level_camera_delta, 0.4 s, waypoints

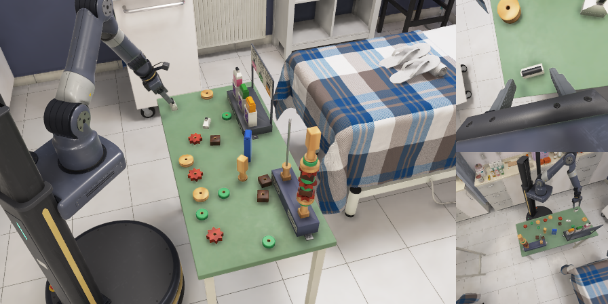R -303 1105 1503, 41 90 15, 35 0 -94, 67. Base. Camera 1934, -3 69 72, 100 4 0

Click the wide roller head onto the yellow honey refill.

R518550507501500500500 B500500500
